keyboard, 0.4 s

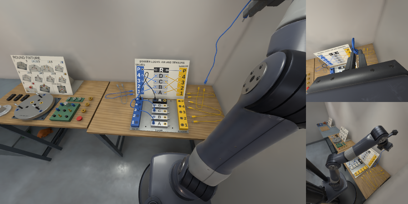R 361 93 506, 4 75 66, 100 -1 -4, 12. Base. Camera 662, 0 78 63, 100 0 0

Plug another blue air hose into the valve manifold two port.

> a13 r51 s9 i8 e1 x12
